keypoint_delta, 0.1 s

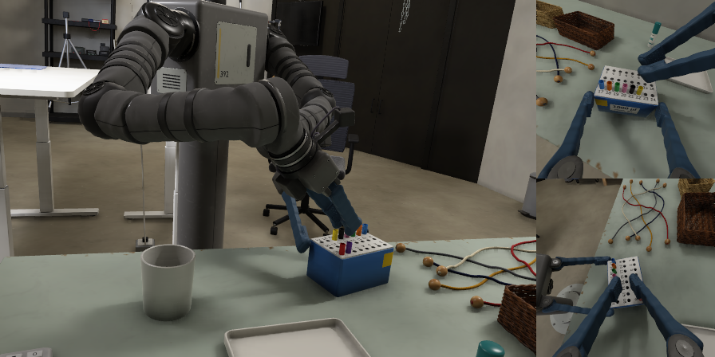R 147 257 697, 59 72 37, 53 0 -85, 16. L 142 313 757, 44 57 -69, -85 0 -53, 119. Camera 372, 2 27 96, 100 -8 0

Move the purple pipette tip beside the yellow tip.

R507506478500502498500502498 L500500500509500506491500494
